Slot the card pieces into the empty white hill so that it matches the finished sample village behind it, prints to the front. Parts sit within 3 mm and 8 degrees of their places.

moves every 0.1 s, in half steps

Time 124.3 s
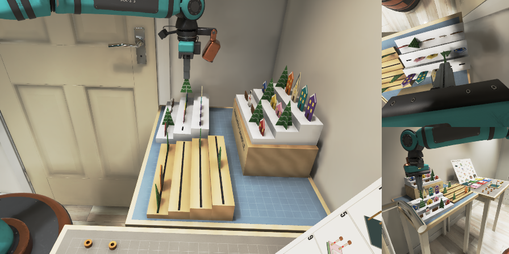C532 R499580461500600500506500600001

hold
hold
R498506500
R498518498
R498532498
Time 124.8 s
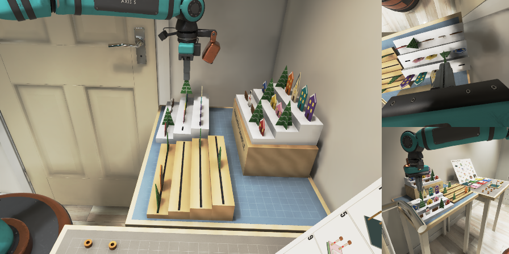C532 R499582461500600500506500600001

R498542498
R498548498
R498554500
R498548500
R498540500
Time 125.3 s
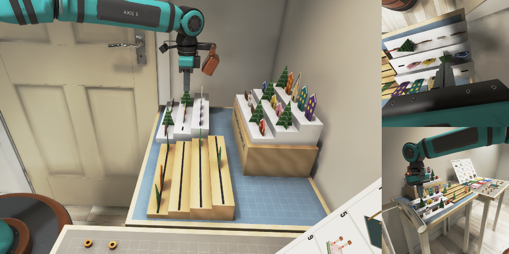C532 R500593462500600500506500600001

R498522498
R498510498
hold
hold
R498498498500500500515
hold
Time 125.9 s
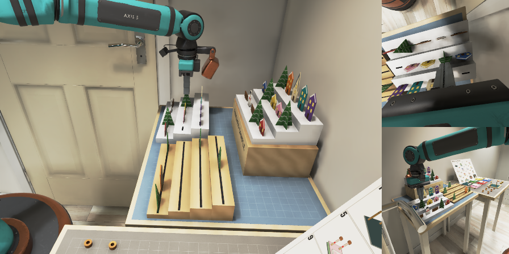C532 R500595461500600500506500600009

hold
hold
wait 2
R498470496500504500500
R501442486500510500500
R509422453500522500500
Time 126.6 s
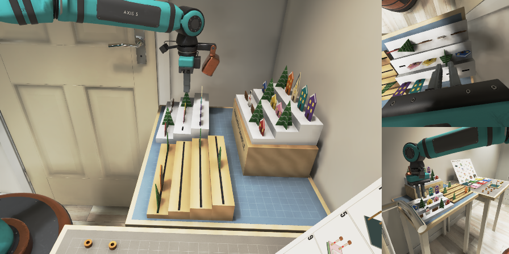C532 R500590460500600500509500600016

R518422418500536500500
R526442387500550500500
R530462373500558500500
R532482369500564500500
R532492369500568500500
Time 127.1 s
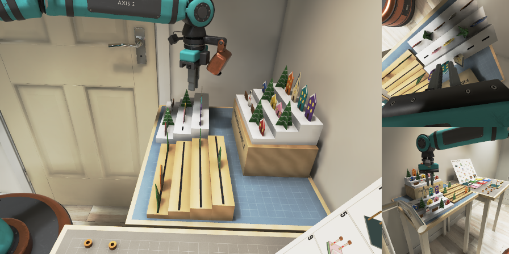C532 R506581437500600501545499589016

R532496370499570498500
R531496369497572499500
R530498370497572500500
R532498370499574501500
R531500371500572500500
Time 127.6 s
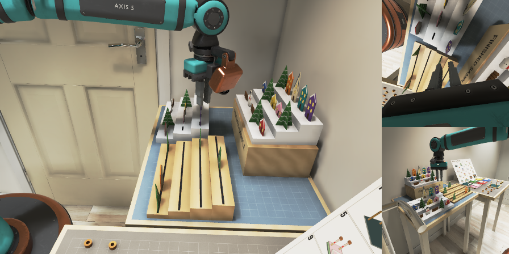C532 R513580410500600501584500554016

R531500369500570500500
R530504367498568499500
R532508365498564499500
R532522374498556499500
R528534387498546500500
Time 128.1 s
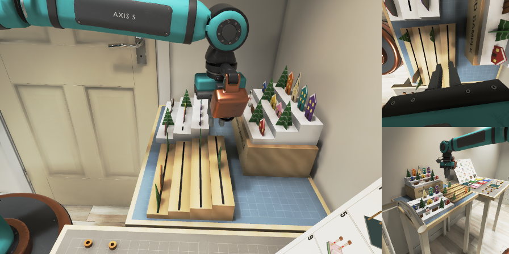C532 R520583383500600501599500511016

R520542420498534500500
R510540453498522500500
R503528480
hold
hold
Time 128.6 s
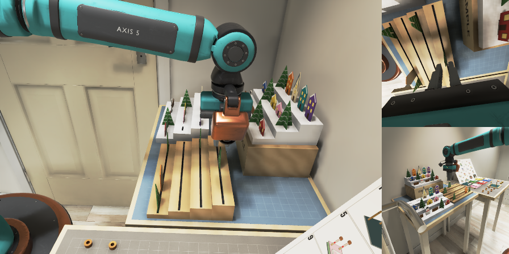C532 R522590375500600500600500498016

hold
R498518498
R498536498
R498548498
R496544498
R496526500
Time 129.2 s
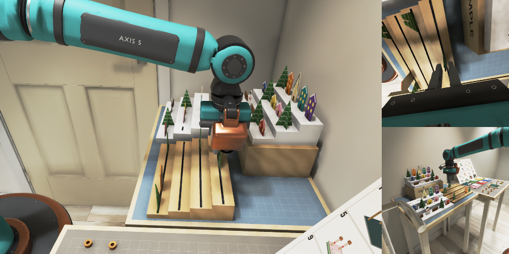C532 R522597375500600500600500498016

hold
R498500500
hold
R498496498500500500484
hold
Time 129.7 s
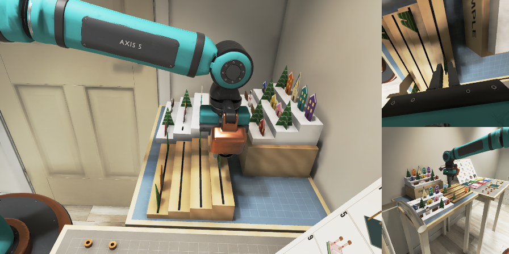C532 R522598375500600500600500498003

hold
hold
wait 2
R498472498
R496446502
R486418520
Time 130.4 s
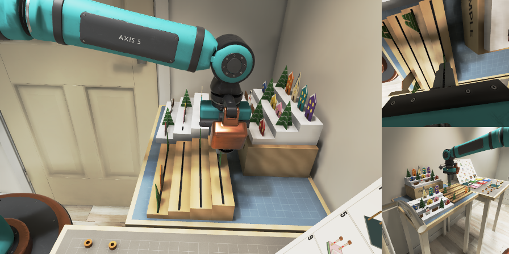C532 R522594375500600500600500498001

R473408546500502500500
R454422583
R438446611500502500500
R429474630502504500500
R426492636
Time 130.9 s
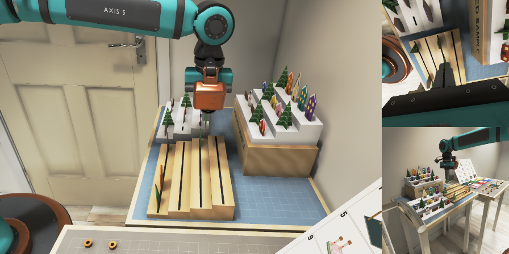C532 R512581395500600499600500496001

R424508637
R427518633500502500500
R435540619
R446560597
R465570562502502502500
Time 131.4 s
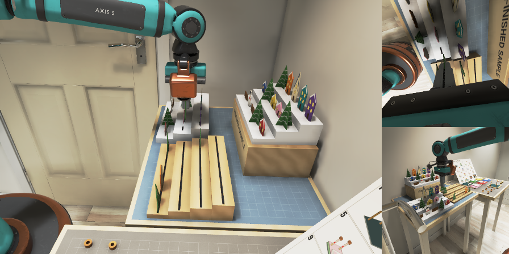C532 R498589420501600499600499495001

R481564529
R492542508
hold
hold
hold
hold
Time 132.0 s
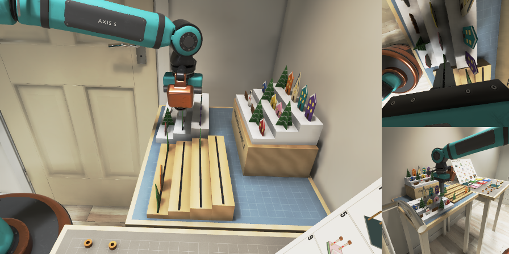C532 R497596422500600500600500494001

R498506498
R498516498
R498524498
R498524498
R498520500
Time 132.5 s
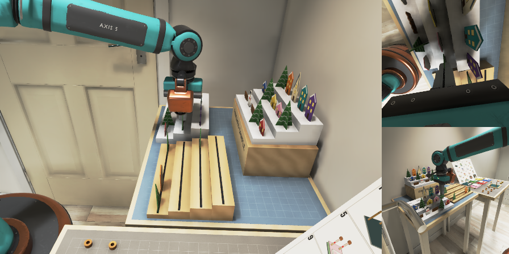C532 R497600422500600500600500494001

R498514500
R496508500
hold
hold
R498498498
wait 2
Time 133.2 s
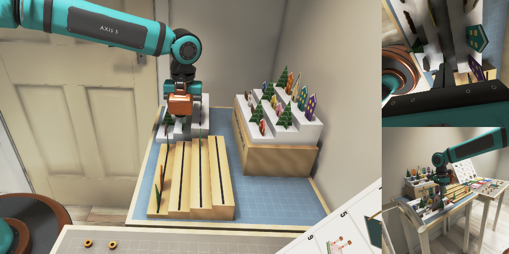C532 R497602422500600500600500494001

R498498498500500498515
hold
hold
hold
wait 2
R498472500
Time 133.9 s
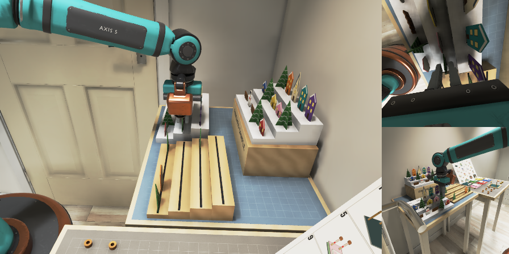C532 R497602422500600500600500494016

R498448496
R495430478
R489432455
R485452413500498500500
R479472379
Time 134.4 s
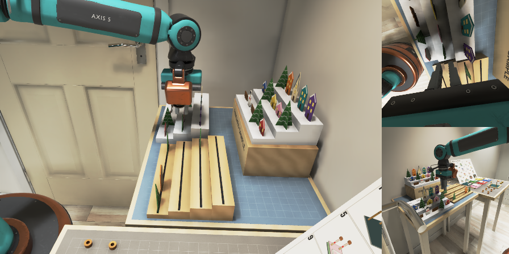C532 R496591416501600500600499494016

R474492353
R472502345500498500500
R470506343
R471506343500498500500
R471506343498498500500
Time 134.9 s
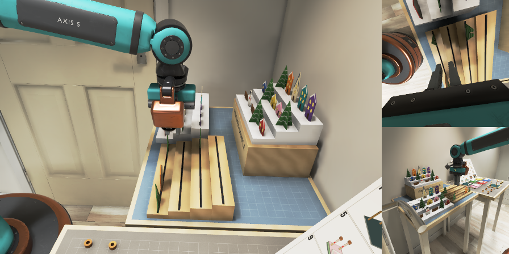C532 R492591388500600501600500496016

R472506343498498500500
R474510347498498500500
R475512357498498500500
R478520389
R486526422
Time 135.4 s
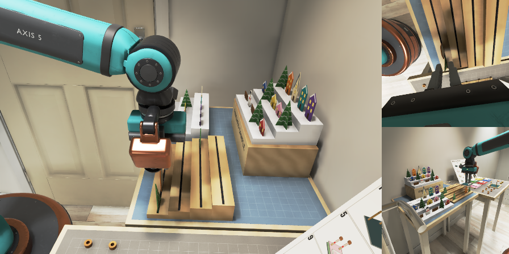C532 R486593355500600501600500497016

R491520458
R496512482
hold
hold
hold
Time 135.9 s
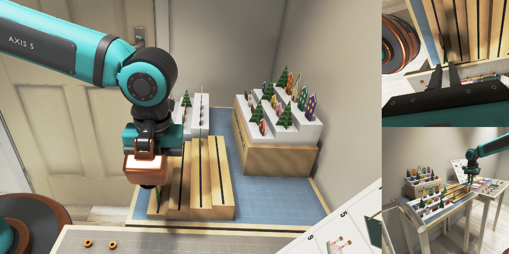C532 R485596350500600500600500498016

R498516500
R498532500500498500500
R500540500
R502536500
R502522500
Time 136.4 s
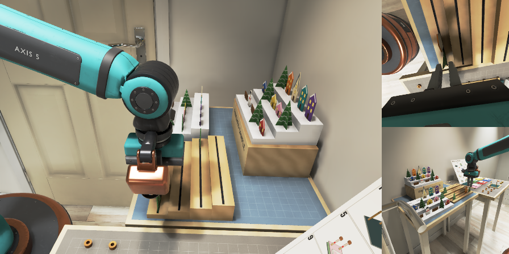C532 R485602350500600500600500498016

hold
hold
hold
R498496500500500500484
hold
hold
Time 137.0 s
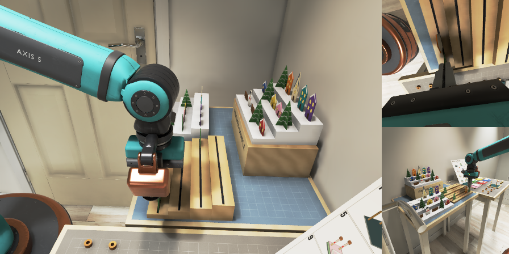C532 R486604350500600500600500498001

hold
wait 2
R498478500
R498454500
R498414500
R498386506500494500500
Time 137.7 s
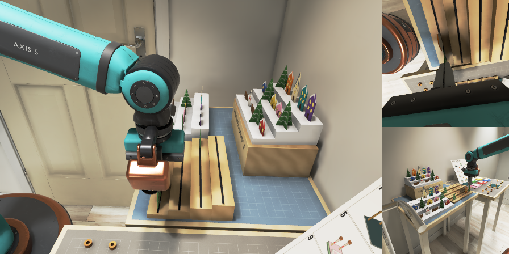C532 R486599350500600500600500498001

R503380532500480500500
R509394562500462500500
R514426594500444500500
R518452614500434500500
R517474622500426500500
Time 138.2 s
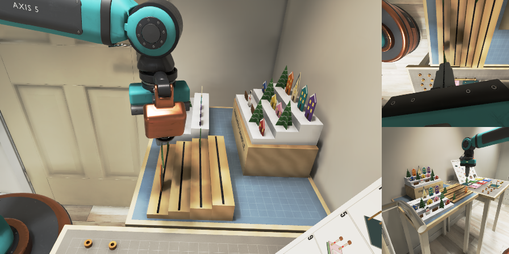C532 R488578363500600499597500526001

R517486622502422501500
R516494620502420501500
R517498619503420499500
R516498619501420498500
R516498619501420498500
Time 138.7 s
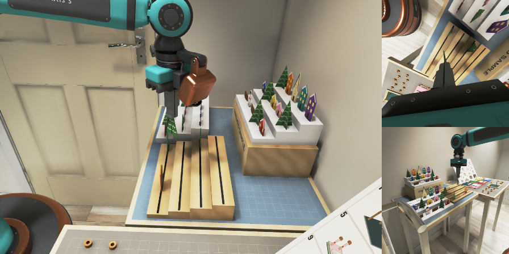C532 R492576388500600499568500574001

R516498621500420500500
R518500623501424502500
R517502624503430501500
R517506619502438499500
R513516596502452499500
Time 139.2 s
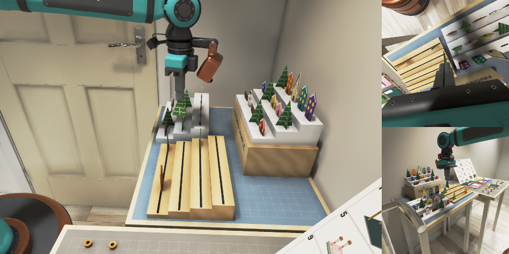C532 R496577413500600499521501598001

R509522570502466500500
R503520536
hold
R498500502
hold
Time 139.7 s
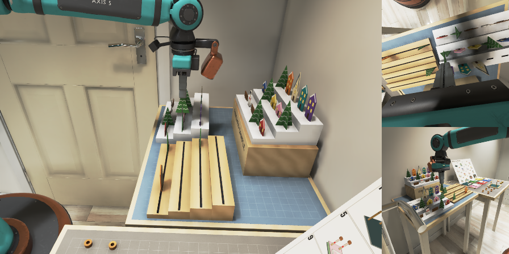C532 R497580422500600500506500600001

hold
R498506500
R498518500
R498532500
R498542500
R498548498
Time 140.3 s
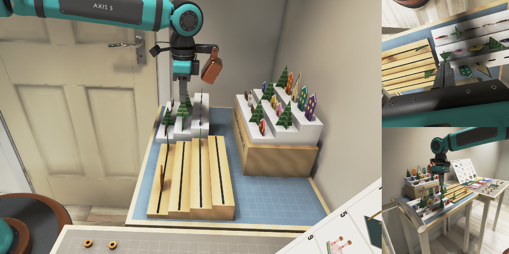C532 R497584422500600500506500600001

R498554498
R498548498
R498540500
R498524500
hold
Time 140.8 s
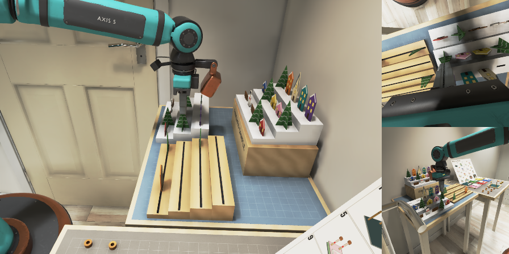C532 R497594422500600500506500600001

hold
hold
R496498498500500500515
hold
hold
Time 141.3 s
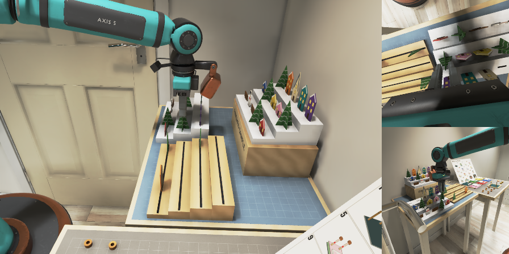C532 R497595422500600500506500600016

hold
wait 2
R498468498
R498442494500502500500
R494428472500516500500
R489436445500534500500
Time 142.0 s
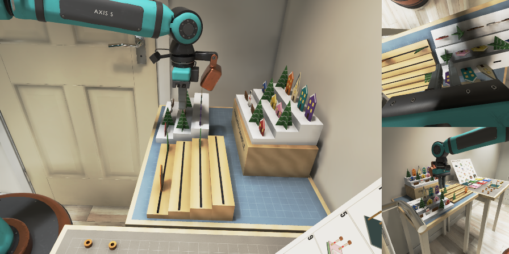C532 R497587420500600500510500599016

R481462411500558500500
R475484390500574500500
R474504383500586500500
R477512383500592500500
R477514386499594498500
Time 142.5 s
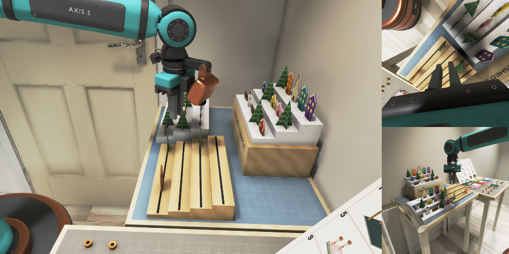C532 R493585398500600501562499579016

R476514386497596499500
R475514385497596500500
R476514383499594502500
R475518381500588500500
R475520384500580500500
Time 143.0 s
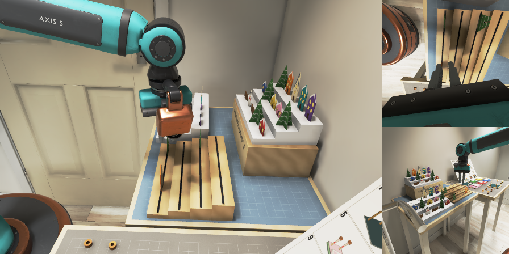C532 R488589374500600501597500523016

R479526404498562499500
R486530430498544500500
R491524461498524500500
hold
hold
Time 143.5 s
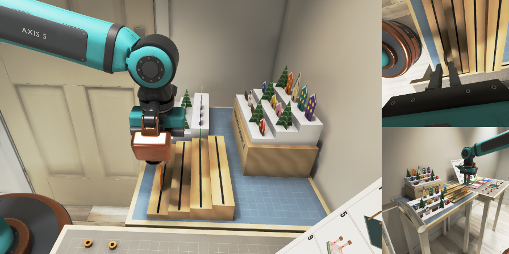C532 R486594363500600500600500498016

hold
hold
R498522500
R500544500
R500556500
R500550500
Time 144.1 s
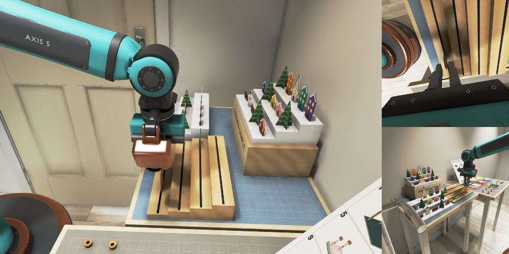C532 R486599363500600500600500498016

R498530500
hold
hold
hold
R498498500500500500484
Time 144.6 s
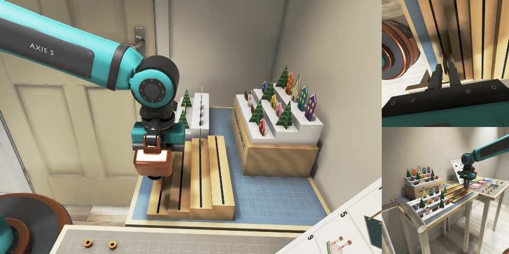C532 R486604363500600500600500498016

hold
hold
hold
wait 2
R498470500
R500442504
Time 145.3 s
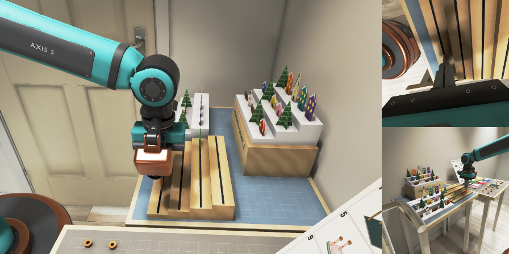C532 R486602363500600500600500498001

R507406526
R513392556
R524398593
R531414621
R537436641
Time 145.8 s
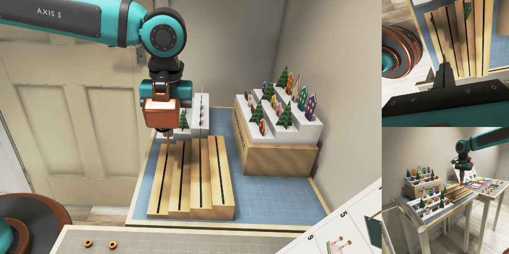C532 R490582379500600500600500498001

R540448651500502500500
R542456655
R540458655
R541458653502502500500
R541460653
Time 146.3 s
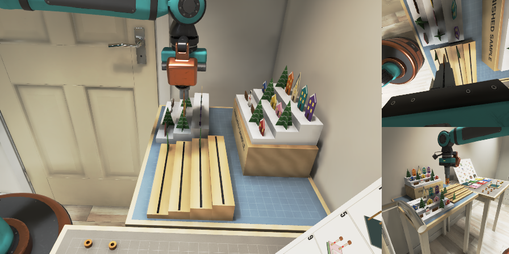C532 R499573410500600499600499496001

R541460655
R542460654502502500500
R540460655
R541462654502502500500
R539476652
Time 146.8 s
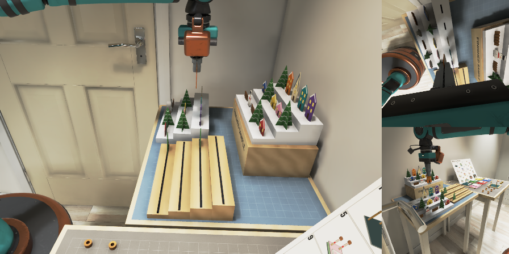C532 R508565442500600499600500495001

R537496642
R528538609
R517574567502502500500
R508600530
R503604510
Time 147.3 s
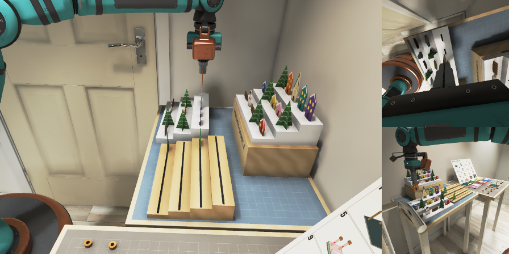C532 R513574460500600499600500494001

R498584502
R496556500
R496526498
hold
hold
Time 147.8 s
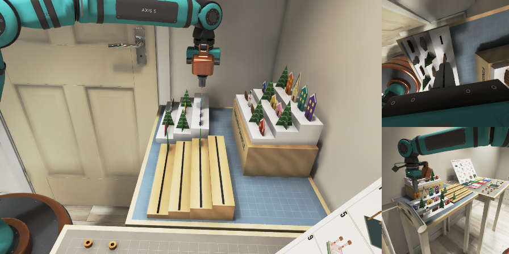C532 R513587461500600500600500494001

hold
R498508500
R498516498
R498524498
R498524498
R498520500
